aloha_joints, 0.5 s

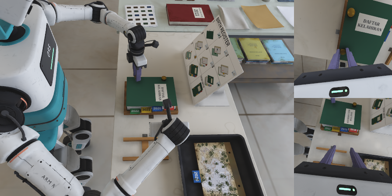R joints 54 46 -46 93 -92 85 -46, 509 -179 924, 7 50 -87, 99 -14 0, 60. L joints 65 33 -68 101 -110 101 74, 453 144 879, 0 0 -100, 20 -98 0, 25. Torso joints 371. Base. Camera 346 -534 1656, 14 56 -81, 98 -18 5
[1.129, 0.581, -1.186, 1.770, -1.915, 1.762, 1.289, 0.19, 0.938, 0.801, -0.803, 1.620, -1.613, 1.490, -0.801, 0.47, 0.371, 0.000, 0.000, 0.000]

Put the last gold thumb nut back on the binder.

[1.118, 0.581, -1.194, 1.764, -1.928, 1.748, 1.284, 0.15, 0.938, 0.801, -0.803, 1.620, -1.613, 1.490, -0.801, 0.47, 0.371, 0.000, 0.000, 0.000]
